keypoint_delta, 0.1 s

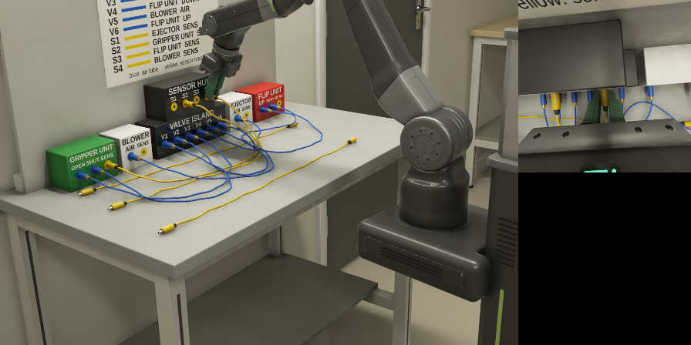R -142 453 1858, -32 91 26, 63 0 78, 12. Base. Camera 589, -1 35 94, 100 4 0

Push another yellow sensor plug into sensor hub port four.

R501501499492500490510500511 B500500500
